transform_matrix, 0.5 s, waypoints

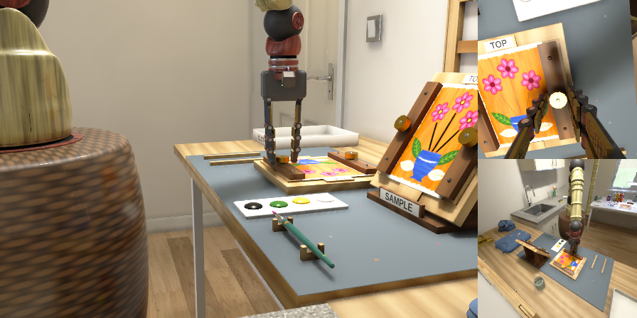R 579 105 72, 1 0 -100, -88 48 -1, 36. Base. Camera -35 -666 270, 53 82 -21, 84 -54 -1
matrix: -0.478 -0.878 0.009 0.579 -0.878 0.478 0.005 0.105 -0.008 -0.005 -1.000 0.072; gripper: 0.036
base: 0.000 0.000 0.000

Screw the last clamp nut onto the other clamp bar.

matrix: 0.662 -0.749 0.009 0.578 -0.749 -0.662 0.004 0.106 0.003 -0.009 -1.000 0.073
